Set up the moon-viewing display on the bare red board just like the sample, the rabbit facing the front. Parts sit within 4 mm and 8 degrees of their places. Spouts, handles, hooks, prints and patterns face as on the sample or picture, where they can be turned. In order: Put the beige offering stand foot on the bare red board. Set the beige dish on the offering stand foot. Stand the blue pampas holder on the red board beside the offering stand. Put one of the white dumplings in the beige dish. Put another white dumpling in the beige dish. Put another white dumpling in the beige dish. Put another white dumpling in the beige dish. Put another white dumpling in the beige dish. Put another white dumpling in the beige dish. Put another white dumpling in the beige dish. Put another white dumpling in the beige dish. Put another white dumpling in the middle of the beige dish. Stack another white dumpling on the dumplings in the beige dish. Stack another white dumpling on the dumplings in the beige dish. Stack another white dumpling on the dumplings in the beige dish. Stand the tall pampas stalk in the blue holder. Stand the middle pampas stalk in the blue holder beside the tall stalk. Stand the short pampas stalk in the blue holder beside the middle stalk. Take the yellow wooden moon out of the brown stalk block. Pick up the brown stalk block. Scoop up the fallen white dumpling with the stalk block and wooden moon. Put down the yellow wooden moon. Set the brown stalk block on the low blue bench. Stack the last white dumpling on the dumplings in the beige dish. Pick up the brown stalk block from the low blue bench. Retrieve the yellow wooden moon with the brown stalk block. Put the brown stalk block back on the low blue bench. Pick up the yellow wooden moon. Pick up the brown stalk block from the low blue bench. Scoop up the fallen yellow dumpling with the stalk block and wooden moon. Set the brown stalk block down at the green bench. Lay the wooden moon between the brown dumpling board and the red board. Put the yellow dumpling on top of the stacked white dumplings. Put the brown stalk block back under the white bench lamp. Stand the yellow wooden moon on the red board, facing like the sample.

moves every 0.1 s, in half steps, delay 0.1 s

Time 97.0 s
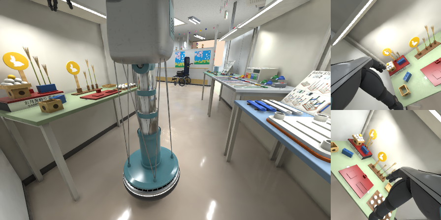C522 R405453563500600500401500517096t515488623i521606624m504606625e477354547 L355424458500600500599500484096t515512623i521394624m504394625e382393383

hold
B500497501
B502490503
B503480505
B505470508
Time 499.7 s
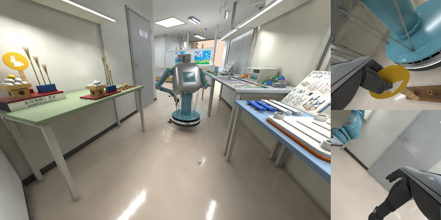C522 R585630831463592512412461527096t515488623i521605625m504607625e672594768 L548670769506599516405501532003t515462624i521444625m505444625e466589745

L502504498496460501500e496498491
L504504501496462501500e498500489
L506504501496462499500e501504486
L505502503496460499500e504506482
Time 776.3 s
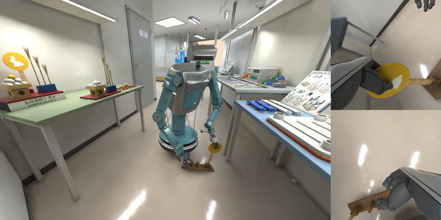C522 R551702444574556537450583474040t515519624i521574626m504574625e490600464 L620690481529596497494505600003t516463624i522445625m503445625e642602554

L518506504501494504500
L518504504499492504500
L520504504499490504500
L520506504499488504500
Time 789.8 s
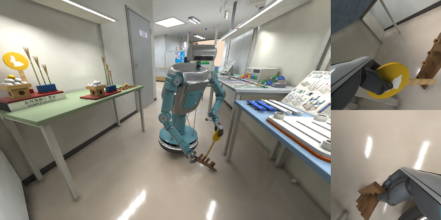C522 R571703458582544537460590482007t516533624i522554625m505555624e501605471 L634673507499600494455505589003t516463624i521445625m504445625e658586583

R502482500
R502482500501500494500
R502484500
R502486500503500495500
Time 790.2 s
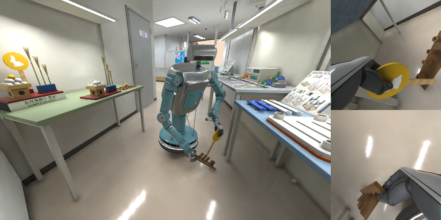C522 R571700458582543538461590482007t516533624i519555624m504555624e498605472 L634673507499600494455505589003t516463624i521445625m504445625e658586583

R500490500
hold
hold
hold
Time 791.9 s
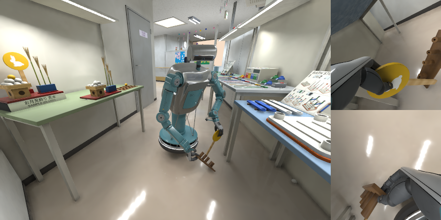C522 R571698458582543538461590482011t513528626i520555625m505554625e496604472 L634673507499600494455505589003t515463624i521445625m505445625e658586583

R504496503493500515500
R502496502492500519500t500504499m498501500
R504496503492500519500t500503500
R504496501493500517500t500502500i501498500m497502500
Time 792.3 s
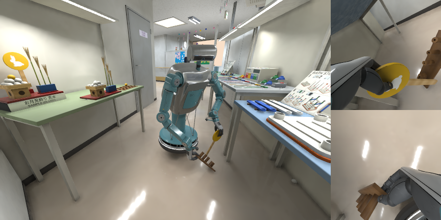C522 R571698458576554536451584477010t513529625i520554625m504554625e497605474 L634673507499600494455505589003t515463624i521445625m505445625e658586583

R502498500493500513500t500501500
R502498500494500509500m500499499
R502498500497500505500m502498499
R500500500
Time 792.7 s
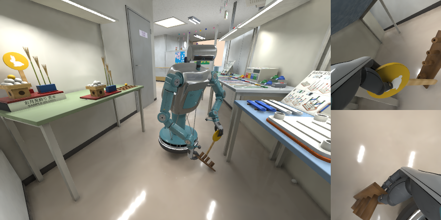C522 R572698458570563533443577473011t513530625i521555626m502556625e499605475 L634673507499600494455505589003t515463624i521445625m505445625e658586583

hold
hold
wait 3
R500502502
hold
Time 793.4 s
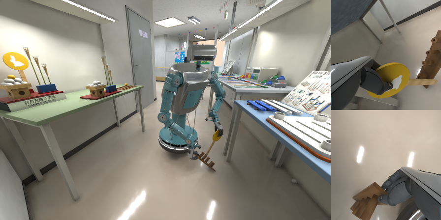C522 R571698458570564532442577473010t513529625i521555626m504555625e499605475 L634673507499600494455505589003t515463624i521445625m505445625e658586583

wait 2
R504498501
Rt500501500i500499500
R504498501t500499500i500501500m500501500
R504498501t500498500i500501500m500502500
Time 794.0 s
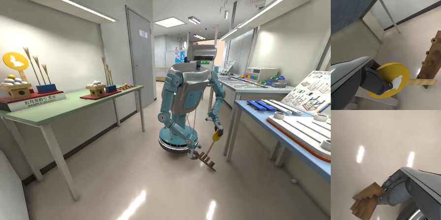C522 R572698458570564532442577473011t513529625i521555626m504555625e500605475 L634673507499600494455505589003t515463624i521445625m505445625e658586583

Rt500497500i500502500m500503500
R504502503t500497500i500503500m500503500
R504504503t500497499i500506499m500505500
R505504503t501501499i500507499 Lt502477491
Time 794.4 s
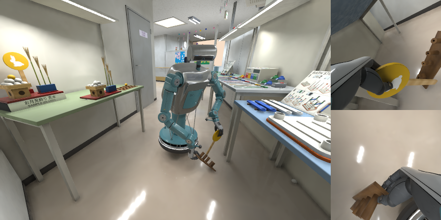C522 R572698459570564532442577473016t513527626i521558626m504558625e500606476 L634673507499600494455505589003t515463624i521445625m505445625e658586583

R504502501t502503499i500506499m500503500
Rt502504500m501502500
Rt501503500i500499500
hold
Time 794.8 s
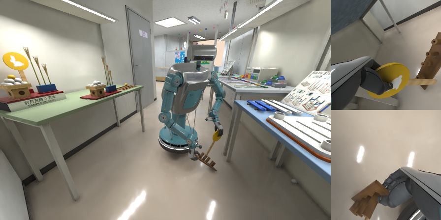C522 R573698459570564532442577473021t515528625i521565625m504564626e501606476 L634673507499600494455505589003t515463624i521445625m505445625e658586583

hold
Rt500501500m500499500
Ri500498500m500498500
hold
hold
Rm499499499
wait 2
Rm500499500 L509506494
L519512486
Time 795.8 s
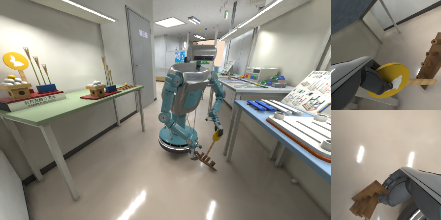C522 R573698459570564532442577473017t515531625i521563625m504563625e501606476 L634673507499600494455505589003t515463624i521445625m505445625e658586583

Ri499499500 L523516476
L520518469
L514516462
Ri500499500 L508514459
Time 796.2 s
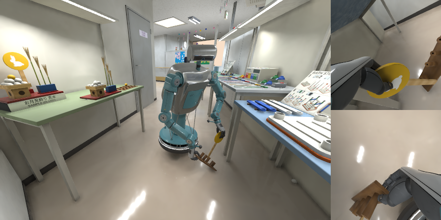C522 R573698459570564532442577473017t515531625i521563626m504563625e501606476 L638676503499600494455505589003t515463624i521445625m505445625e658588579

L505514456
L502514460
Rm501499500 L498512471
L493512486
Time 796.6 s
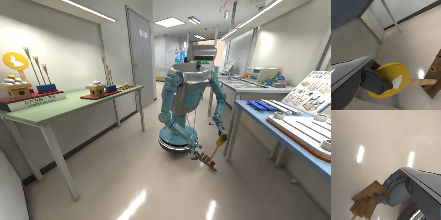C522 R573698459570564532442577473017t515531625i521563626m504563625e501606476 L639680494499600494455505589003t515463624i521445625m505445625e657592572

Ri501499500 L491508494e498504489
L494506499
hold
Ri500500499 Lt503477490
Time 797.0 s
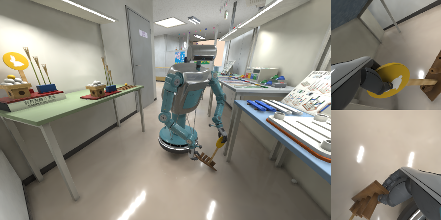C522 R573698459570564532442577473017t515531625i521563626m505563625e501606476 L638681492499600494455505589003t515463624i521445625m505445625e656593570

Rm499500500
hold
hold
hold
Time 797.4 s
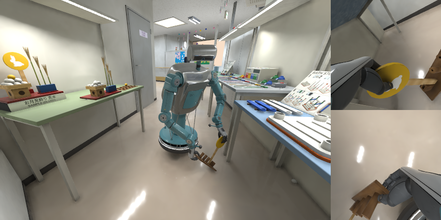C522 R573698459570564532442577473018t515531625i521563625m504563626e501606476 L638682492499600494455505589003t516463624i521445625m505445625e656593570

R502502500
R504504501i499499500m500499499
R506504501
hold
R504502501
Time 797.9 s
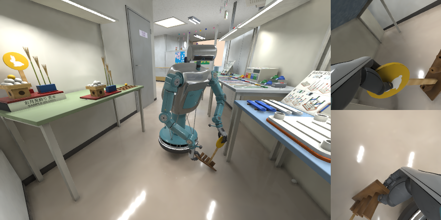C522 R574699459570564532442577473017t515531625i521563625m504563625e502606476 L638682492499600494455505589003t516463624i521445625m505445625e656593570

hold
R502502500m501500500
hold
Ri501499500
R500500502
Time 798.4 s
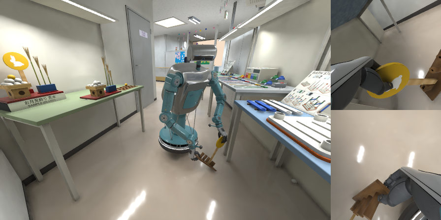C522 R574699459570564532442577473018t515531625i521563625m505563625e502606476 L638682492499600494455505589003t516463624i521445625m505445625e656593570

hold
R499500504
Rm499500501
R500500502
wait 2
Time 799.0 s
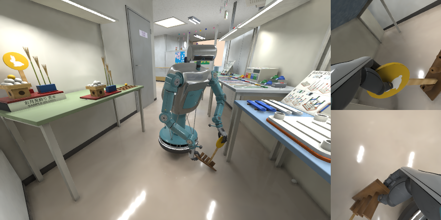C522 R574699460570564532442577473018t515531625i522563625m504563626e502606476 L638682492499600494455505589003t516463624i521445625m505445625e656593570

Rt500506499i499500500m500494499 L503492505
R498502500t500506500 L506484511
Rm500499499 L511476516
R496502497t500504500 L510474520
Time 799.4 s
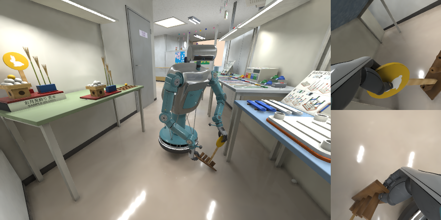C522 R574700460570564532442577473012t515535624i521563625m504560626e502606476 L639679493499600494455505589003t516463624i521445625m505445625e657592571

Rt501505498i500496499m501496499 L500476531
R498502500t502516493i500488496m501491497 L486480540
Rt503526488i499481493m501487495 L479486545
R500500500t503528486i499482492m500487494 L477490542
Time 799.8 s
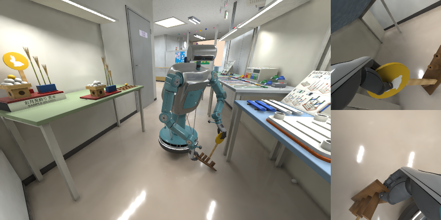C522 R573700459570564532442577473007t515538624i521560625m504561626e502606476 L638675500499600494455505589003t516463624i521445625m505445625e659588577

L481492535
Ri500483493 L487494526
Rm501488495 L491496513
hold
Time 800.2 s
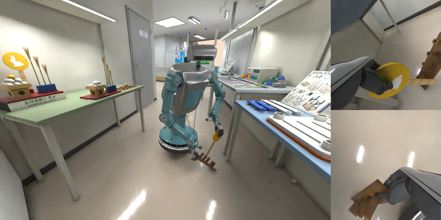C522 R573700459570564532442577473006t515539623i520560624m503560625e502606476 L634673507499600494455505589003t516463624i521445625m505445625e658586583

hold
hold
R500500500501500496500
R500500500504500493500
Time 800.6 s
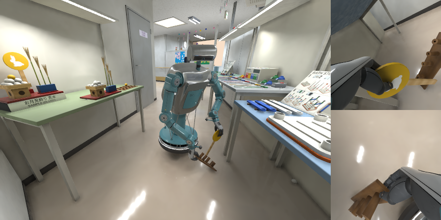C522 R573700459570564532442577473006t515539623i520560624m504560625e502606476 L634673507499600494455505589003t516463624i521445625m505445625e658586583

R498502500504498491500
R498502500504498489500
R498502500505500487500
R496504499505500485500
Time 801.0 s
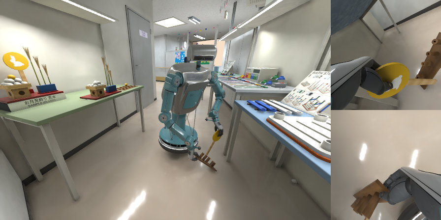C522 R573700459574558535448581475007t515538623i520560624m504560625e501606475 L634673507499600494455505589003t516463624i521445625m505445625e658586583

R495502497507500485500
R493496495507500485500
R493490495505500487500
R491486496504500491500
